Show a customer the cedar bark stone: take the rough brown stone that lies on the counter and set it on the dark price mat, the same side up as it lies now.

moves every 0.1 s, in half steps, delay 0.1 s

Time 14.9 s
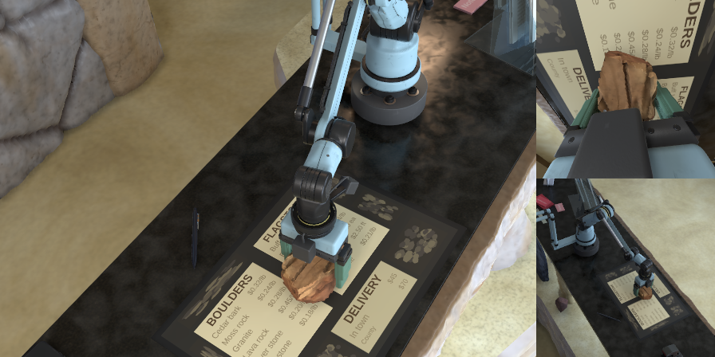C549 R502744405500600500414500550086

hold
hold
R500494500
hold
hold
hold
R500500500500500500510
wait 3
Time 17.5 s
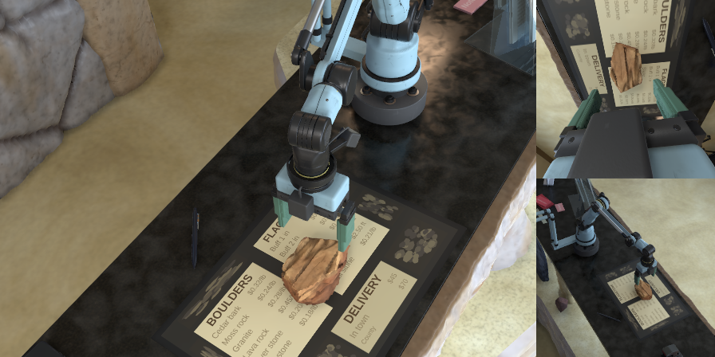C549 R502716405500600500414500550094

hold
hold
hold
hold
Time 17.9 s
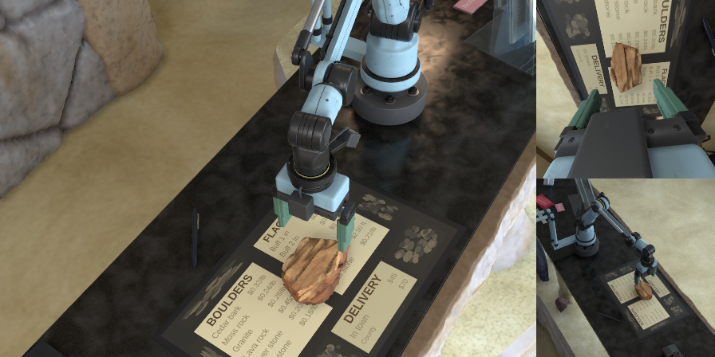C549 R502716405500600500414500550094

hold
hold
hold
hold
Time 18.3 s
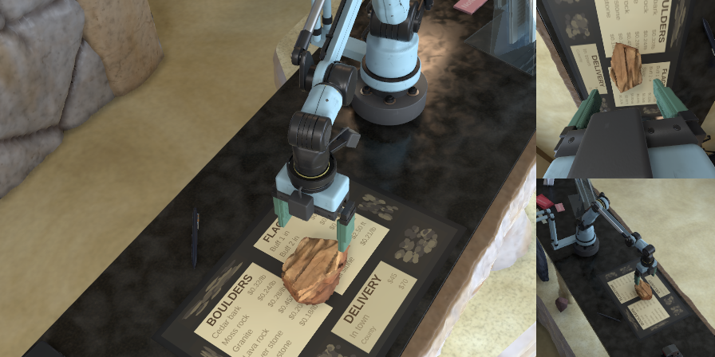C549 R502716405500600500414500550094

done
